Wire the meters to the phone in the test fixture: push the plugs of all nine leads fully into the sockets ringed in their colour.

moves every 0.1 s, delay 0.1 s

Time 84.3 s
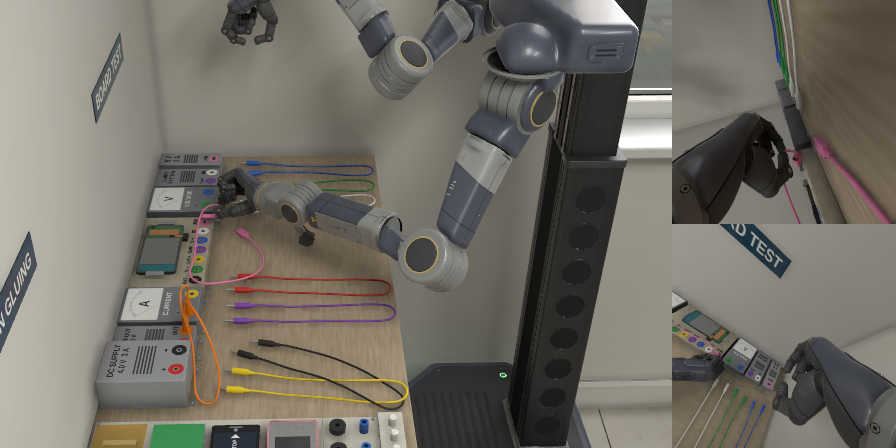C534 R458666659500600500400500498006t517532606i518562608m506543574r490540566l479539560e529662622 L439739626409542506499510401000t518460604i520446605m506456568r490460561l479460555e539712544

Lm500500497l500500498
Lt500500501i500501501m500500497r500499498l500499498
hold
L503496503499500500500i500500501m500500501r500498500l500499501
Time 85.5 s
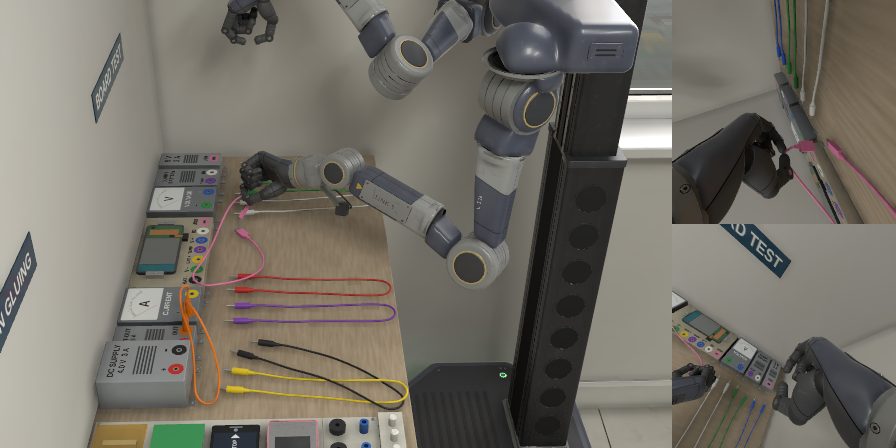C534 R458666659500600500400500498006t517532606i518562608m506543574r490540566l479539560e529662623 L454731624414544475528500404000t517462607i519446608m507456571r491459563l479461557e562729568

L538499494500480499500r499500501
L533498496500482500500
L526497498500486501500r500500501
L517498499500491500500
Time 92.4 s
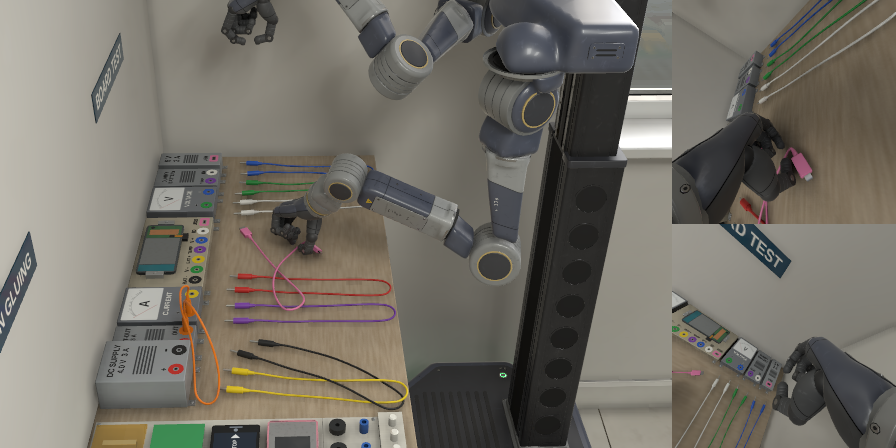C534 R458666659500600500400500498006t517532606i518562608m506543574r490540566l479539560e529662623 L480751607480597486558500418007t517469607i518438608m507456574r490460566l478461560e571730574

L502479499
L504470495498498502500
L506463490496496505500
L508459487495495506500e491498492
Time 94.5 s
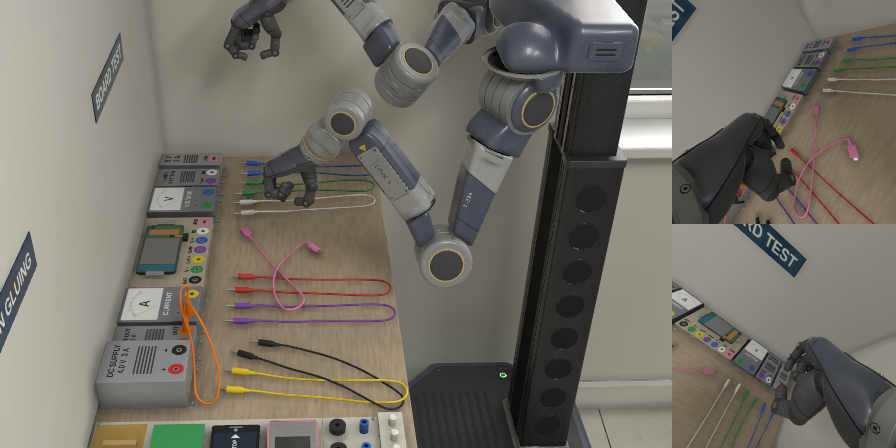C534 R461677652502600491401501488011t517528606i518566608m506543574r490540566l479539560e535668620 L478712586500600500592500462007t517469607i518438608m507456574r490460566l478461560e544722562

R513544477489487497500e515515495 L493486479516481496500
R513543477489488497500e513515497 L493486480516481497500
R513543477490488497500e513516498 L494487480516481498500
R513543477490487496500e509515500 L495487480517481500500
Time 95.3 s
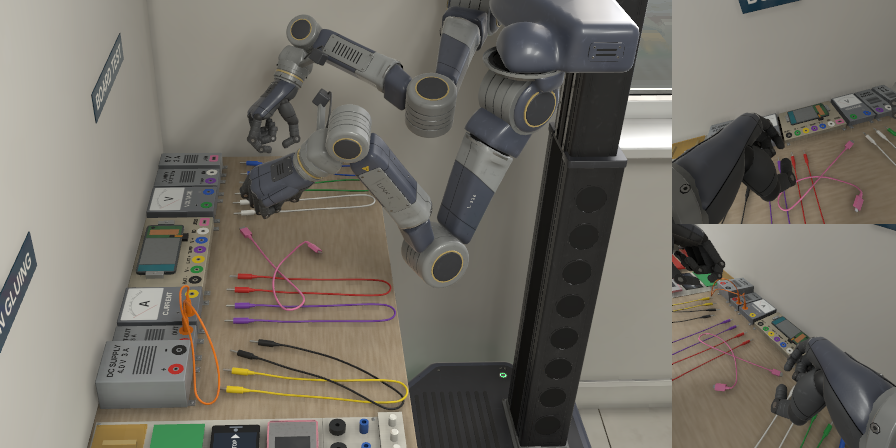C534 R473716629522591465413502450011t517528606i518566608m506543574r490540566l479539560e544681619 L471700569490587549598500520007t517469607i518438608m507456574r490460566l478461560e542721560

R512542477491488494500e498514507 L496488482516481506500
R510536481492490495500e496511507 L496488482515480507500
R508528485494492496500 L496488482514481507500
R507519489497494497500 L497489486512484507500
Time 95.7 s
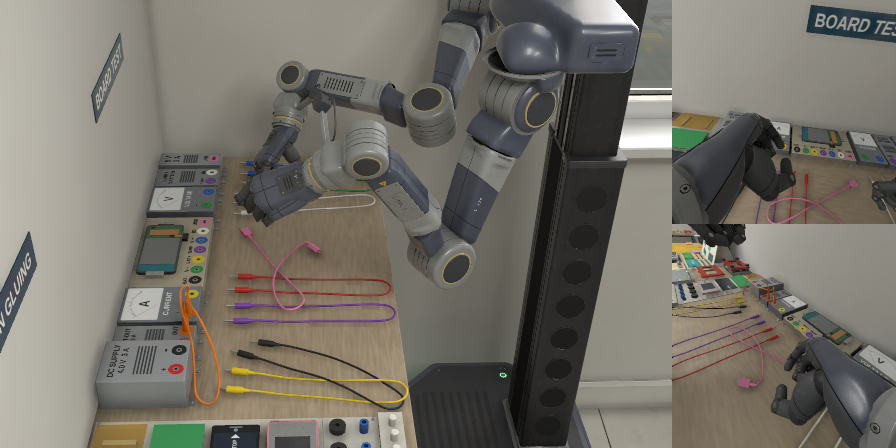C534 R477731620534585459422502438011t517528606i518566608m506543574r490540566l479539560e544685621 L468695562470574561590500544007t517469607i518438608m507456574r490460566l478461560e546723563

R505512493498496498500 L499492490509487507500
R503506497 L499494493506491505500
L500496496504495503500
L500498498502497502500
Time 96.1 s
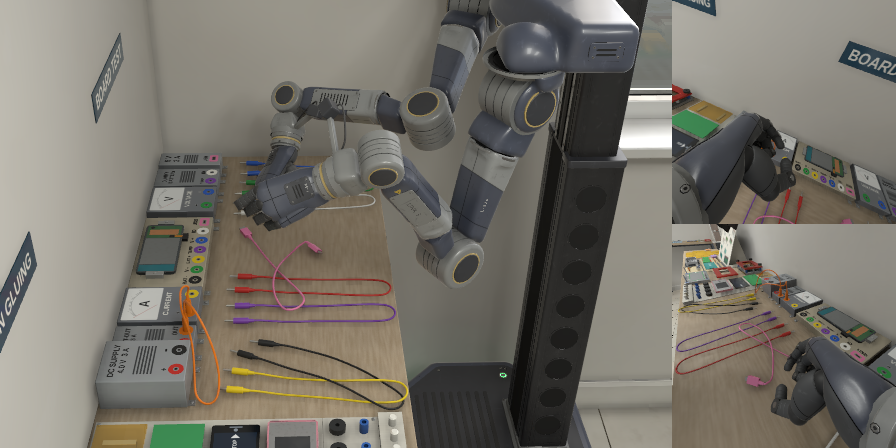C534 R479737616540582459426502433011t517528606i518566608m506543574r490540566l479539560e543688623 L466691556450560563579500562007t517469607i518438608m507456574r490460566l478461560e550725566

hold
L501499501500500500500
hold
hold
R500499502e502514507
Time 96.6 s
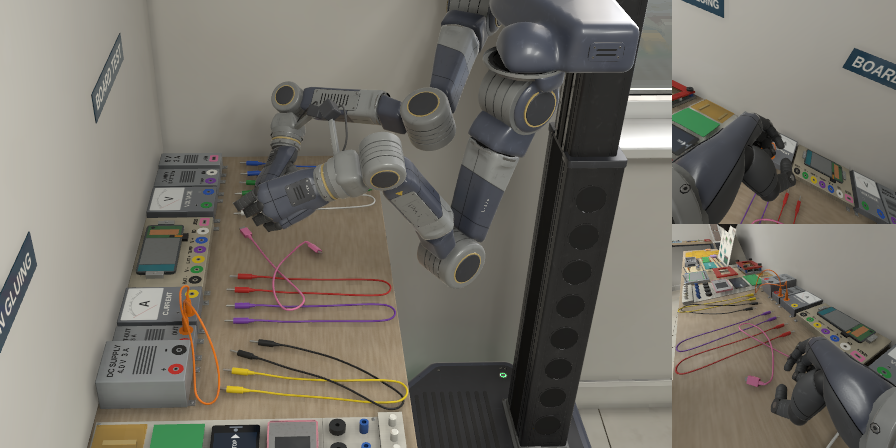C534 R479737616540582459426502433011t517528606i518566608m506543574r490540566l479539560e543688623 L466691556449559563577500563007t517469607i518438608m507456574r490460566l478461560e550725566

Re507529514
Re509534518
Re508533521
Re506531523
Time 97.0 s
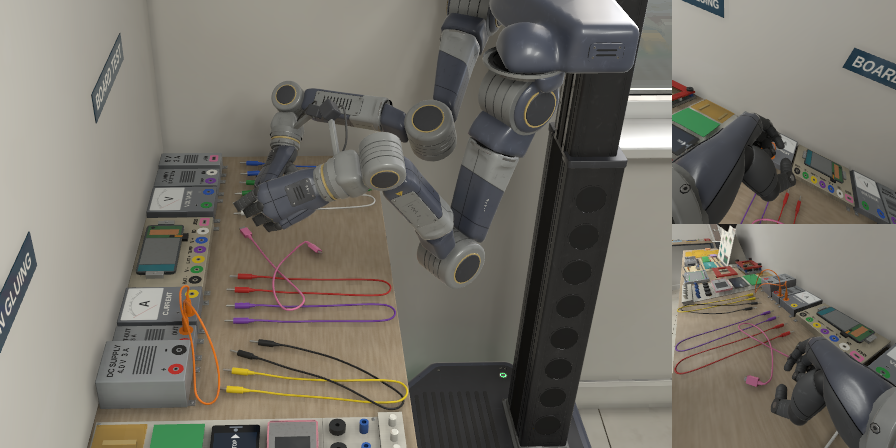C534 R479737617540582459426502433011t517528606i518566608m506543574r490540566l479539560e546697627 L466691556449559563578500563007t517469607i518438608m507456574r490460566l478461560e550725566

Re505528525
Re504526526
Re502524527
Re501522528
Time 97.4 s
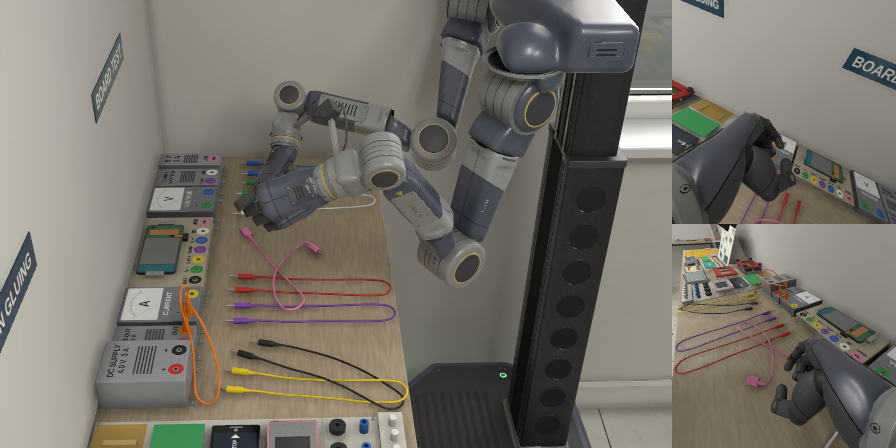C534 R479737617540582459426502433011t517528606i518566608m506543574r490540566l479539560e549713641 L466691556449559563578500563007t517469607i518438608m507456574r490460566l478461560e550725566

Re500519528
Re499516528
Re498514527
Re498511526
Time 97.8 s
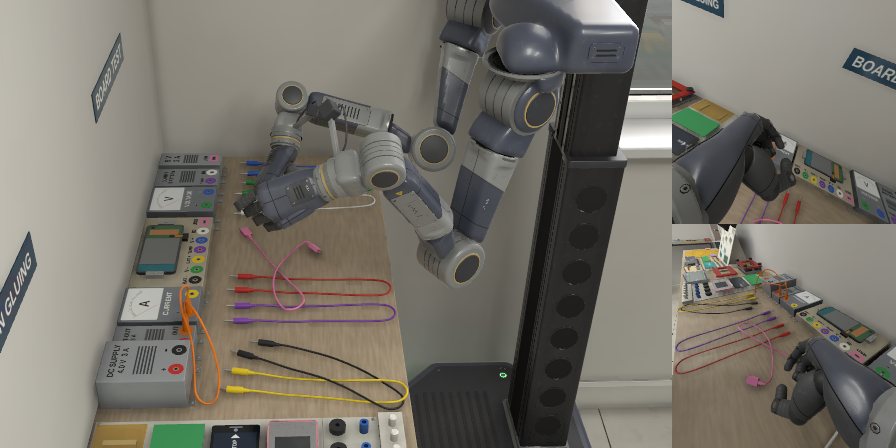C534 R479737617540582459426502433011t517528606i518566608m506543574r490540566l479539560e549719650 L466691556449559563578500563007t517469607i518438608m507456574r490460566l478461560e550725566

Re497509525
Re497508525
R501500500e497506521
Re498503512
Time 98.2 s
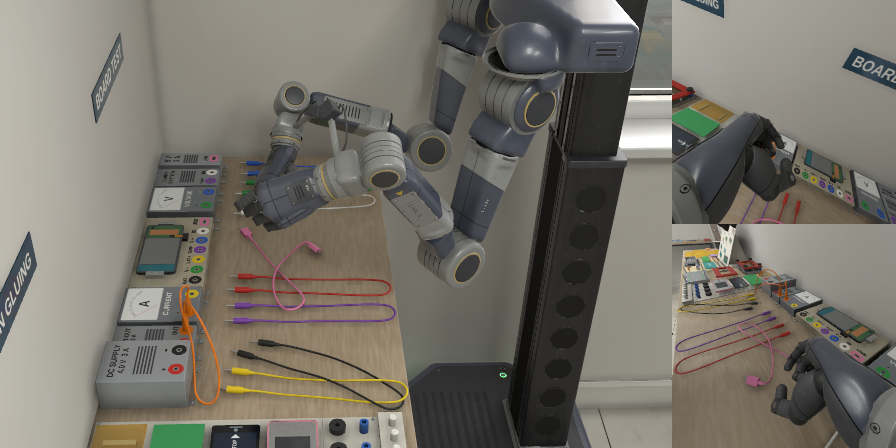C534 R479737617540582459426502433011t517528606i518566608m506543574r490540566l479539560e548723663 L466691556449559563578500563007t517469607i518438608m507456574r490460566l478461560e550725566

hold
hold
R507503495498500506500
R514508488496501512500
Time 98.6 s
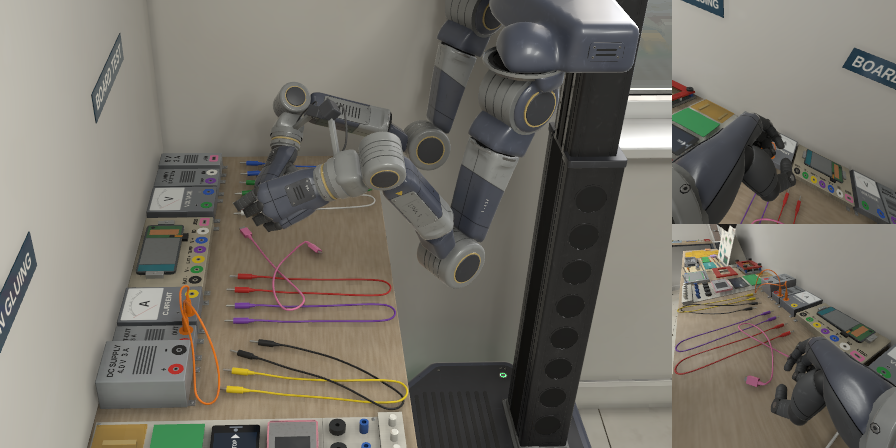C534 R479737617540582459426502433011t517528606i518566608m506543574r490540566l479539560e548724665 L466691556449559563578500563007t517469607i518438608m507456574r490460566l478461560e550725566

R521513481495502519500
R524516478495502522500
R520518484496502517500
R511517491497501511500
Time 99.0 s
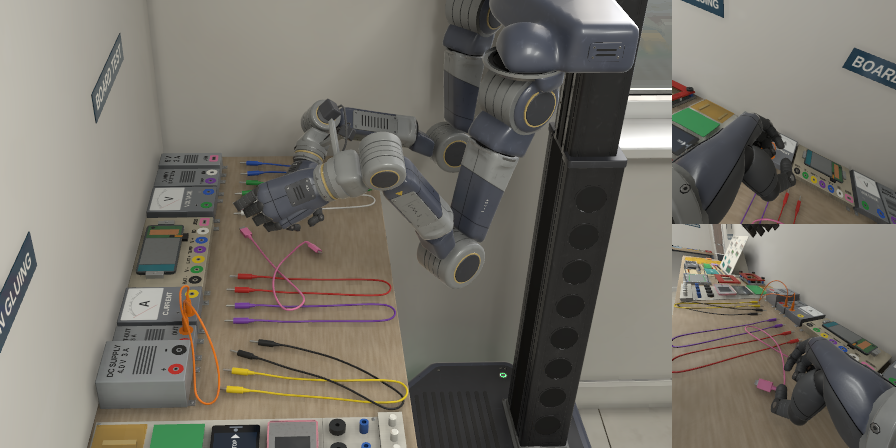C534 R486743608518587453427479435012t517528606i518566608m506543574r490540566l479539560e564729673 L466691556449559563578500563007t517469607i518438608m507456574r490460566l478461560e550725566

R504514496
R501510499499500501500
R501506500
R501503501
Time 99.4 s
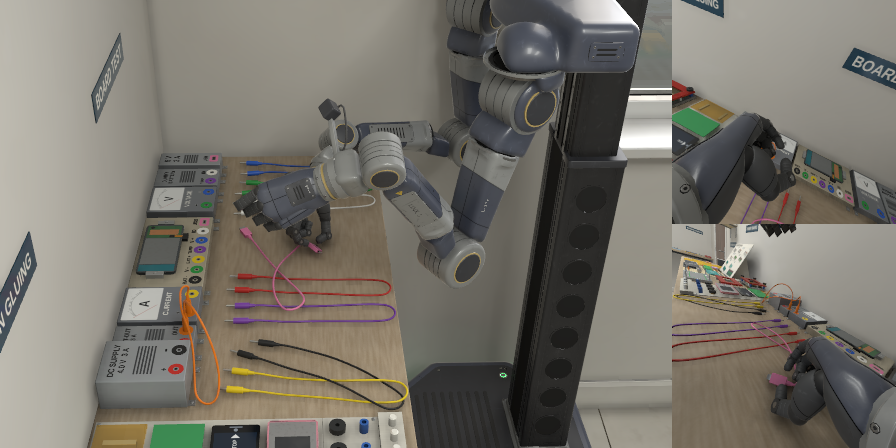C534 R488749606509587451429471436012t517528606i518566608m506543574r490540566l479539560e570730679 L466691556449559563578500563007t517469607i518438608m507456574r490460566l478461560e550725566

hold
hold
hold
hold
hold
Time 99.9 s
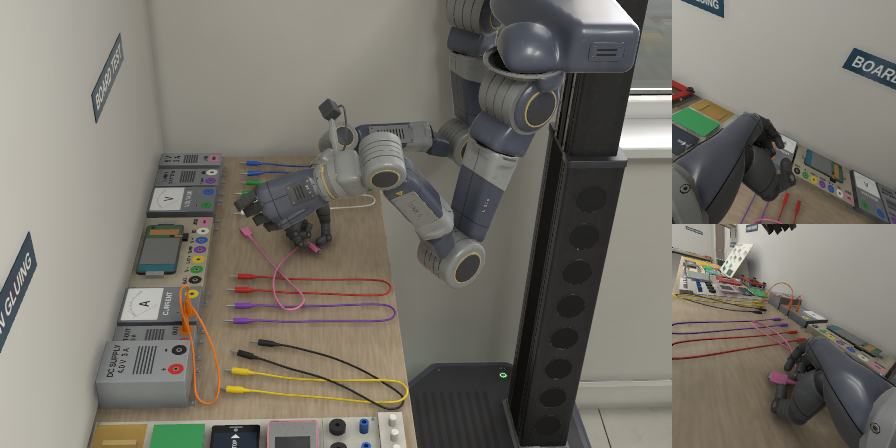C534 R488750606509587451429471436011t517528606i518566608m506543574r490540566l479539560e570730679 L466691556449559563578500563007t517469607i518438608m507456574r490460566l478461560e550725566

Rt500504501i500495500
hold
Rt500504500i501494500
Ri501494500
Rt500502500i501494500
